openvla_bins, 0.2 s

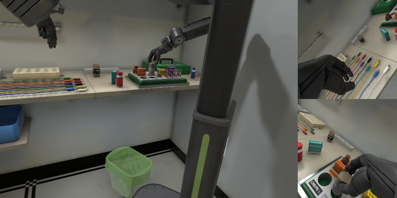R 19 -193 1072, -30 93 22, -65 -37 67, 21, tips 12 22 104, 19 55 106, 5 55 105, -8 33 54, -18 33 49. L -389 -216 769, -7 93 35, 22 36 -91, 9, tips 13 -28 104, 20 -50 105, 5 -50 105, -8 -34 55, -18 -33 50. Base. Camera 1107, 7 -93 -35

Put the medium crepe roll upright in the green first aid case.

129 133 131 126 132 121 61 128 128 128 128 128 128 128 128 128 128 128 128 128 128 128 128 128 128 128 128 128 30 128 128 128 128 128 128 128 128 128 128 128 128 128 128 128 128 128 128
